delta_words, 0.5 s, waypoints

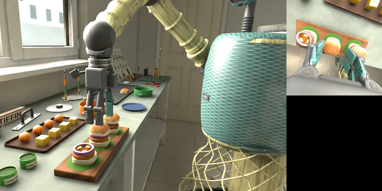R -121 220 601, 0 100 1, 21 -1 98, 67. Camera 331, 1 24 97, 100 -5 0

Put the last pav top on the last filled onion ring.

R right 1 up 12 away 101 cw 9
